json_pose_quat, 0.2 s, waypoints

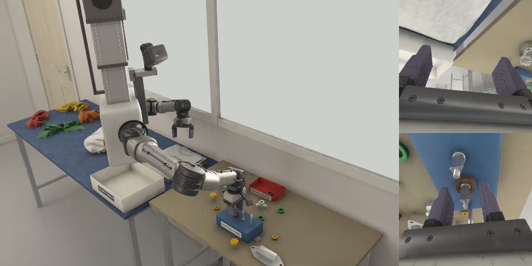R 429 -399 99, 0 0 -100, -87 -49 0, 42. L 326 221 190, -13 -32 -94, 79 -61 9, 94. Base. Camera -3 -1705 1173, 19 87 -45, 97 -25 -6
{"right": {"position": [0.429, -0.399, 0.099], "rotation": [0.001, -0.863, 0.505, -0.001], "gripper": 0.042}, "left": {"position": [0.326, 0.221, 0.190], "rotation": [0.115, 0.886, 0.429, -0.132], "gripper": 0.094}, "base": [0.000, 0.000, 0.000]}

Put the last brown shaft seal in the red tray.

{"right": {"position": [0.429, -0.399, 0.079], "rotation": [0.001, -0.862, 0.506, -0.001]}, "left": {"position": [0.326, 0.220, 0.190]}}
